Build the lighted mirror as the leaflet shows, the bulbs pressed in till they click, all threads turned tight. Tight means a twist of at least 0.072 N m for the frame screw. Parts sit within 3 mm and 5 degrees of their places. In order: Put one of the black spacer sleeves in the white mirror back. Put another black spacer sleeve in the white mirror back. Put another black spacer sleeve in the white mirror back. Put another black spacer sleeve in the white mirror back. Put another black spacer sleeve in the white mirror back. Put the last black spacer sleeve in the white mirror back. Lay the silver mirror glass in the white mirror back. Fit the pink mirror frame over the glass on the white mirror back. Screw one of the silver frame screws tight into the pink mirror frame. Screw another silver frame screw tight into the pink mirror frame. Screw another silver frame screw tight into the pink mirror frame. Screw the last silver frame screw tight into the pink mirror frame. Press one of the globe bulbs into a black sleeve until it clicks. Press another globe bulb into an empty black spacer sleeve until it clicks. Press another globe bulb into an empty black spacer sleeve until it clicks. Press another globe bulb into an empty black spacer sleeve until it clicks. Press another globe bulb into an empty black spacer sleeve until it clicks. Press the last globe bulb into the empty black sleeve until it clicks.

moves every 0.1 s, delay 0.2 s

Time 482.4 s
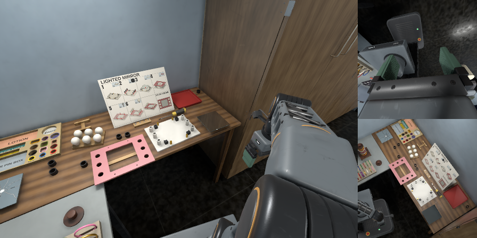C541 R565608328501600500596499528094e523540256 E485541

hold
E509502
E531507
E563514
E597521
E625528
E644532
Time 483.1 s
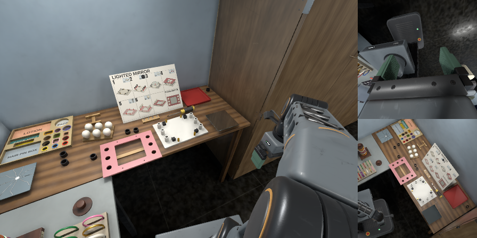C542 R575608321501600500598499518094e526540254 E490542

E649533
E643531
E623527
E593520
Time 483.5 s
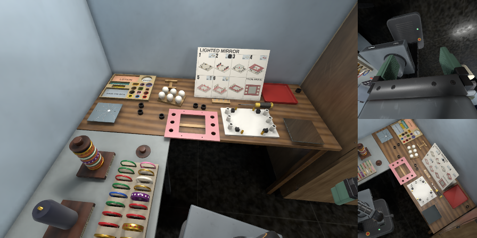C549 R612605269501600500593499463094e535537237 E522549

E557513
hold
hold
hold
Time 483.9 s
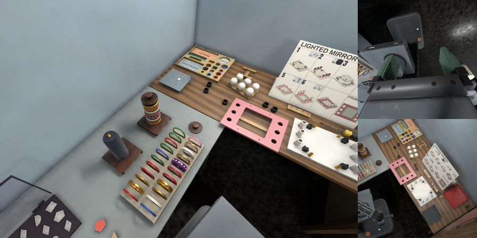C555 R618603217501600499568499427094e535535222 E548555

hold
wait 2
B501500500
B509500500
B523500500
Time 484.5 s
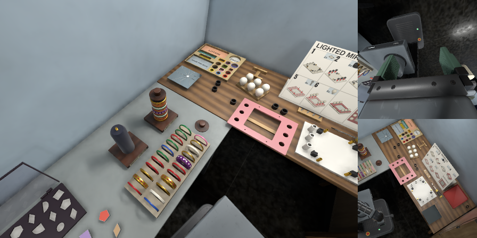C555 R617603213501600499565499424094e534535221 E550555

B539500500
B550500500
B555500500
B553500500
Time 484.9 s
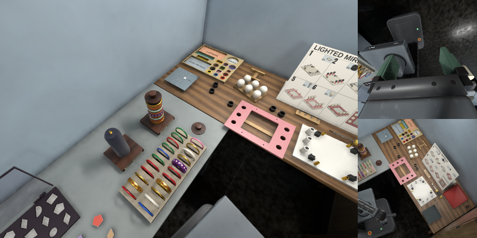C555 R617603213501600499565499424094e535535221 E550555

B544500500
B531500500
B515500501
B511500507
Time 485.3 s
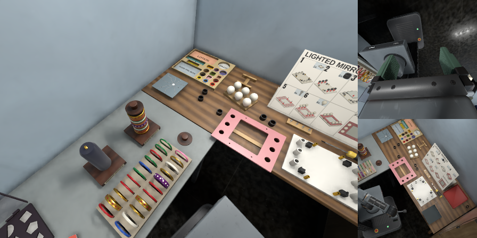C555 R617603213501600499565499424094e534535221 E550555

B520500519
B536501534
B549502546
B556503552
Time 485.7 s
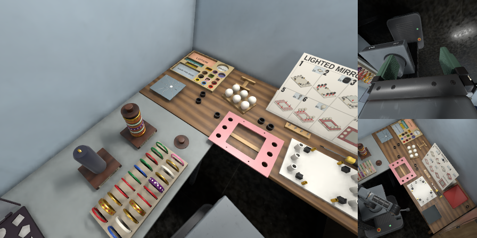C555 R617603213501600499565499424094e535535222 E550555

R500500501 B558503552
B555503548
B546502540
B533501528
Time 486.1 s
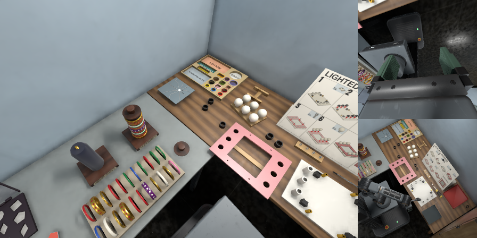C555 R617603213501600499565499424094e534535221 E550555

B517500514
hold
hold
hold
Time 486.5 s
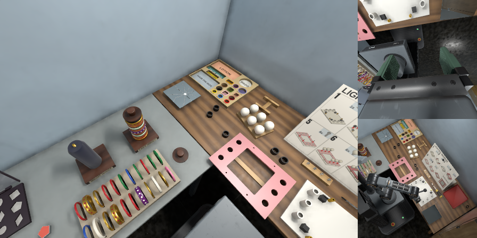C555 R617603213500600499565499424094e534535221 E550555

R501500500
hold
hold
hold
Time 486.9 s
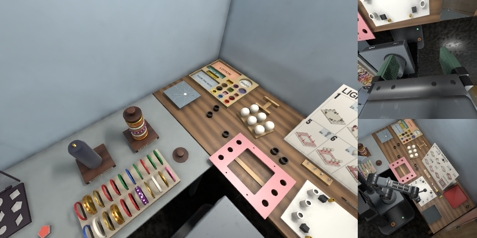C555 R617603213501600499565499424094e534535221 E550555

E496499
E476498
E445496
E411494
E388493
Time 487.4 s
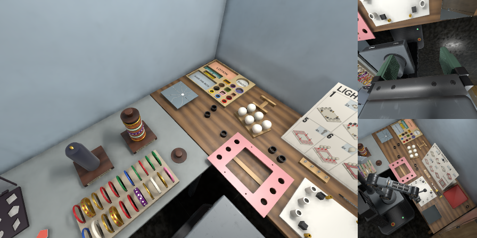C555 R618603218501600499569499427094e535535223 E547555

E382492
E396493
E428495
hold
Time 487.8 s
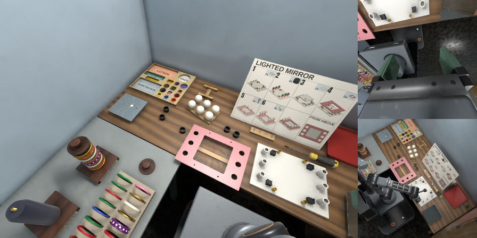C553 R612604270501600500593499464094e535536238 E522553

hold
hold
hold
hold
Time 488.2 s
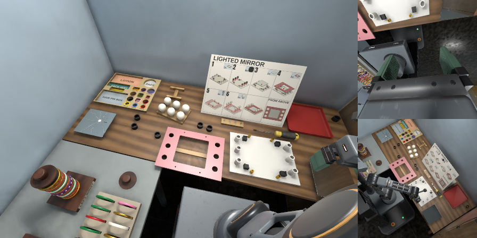C553 R603604290501600500598499482094e533536245 E511552

hold
R494504506500496500460
R487509513500492500460
R478516523500487500460
R471522530500482500500
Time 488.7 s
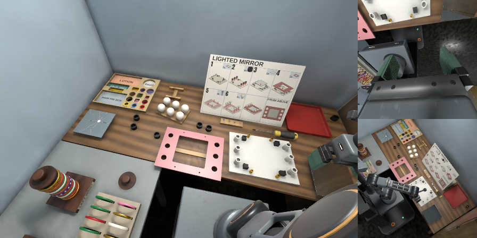C553 R601605292501600500599499485094e533536245 E511552

R465527537500478500460
R461529541500476501464
R459530543501474501500
R459530542501474501500
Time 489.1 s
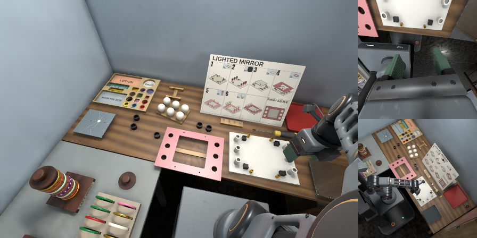C553 R589614305501600499599499512063e537536244 E511552

R459530542501474500500
R459530543501475500500
R460530543501475501500
R460530543500474501500
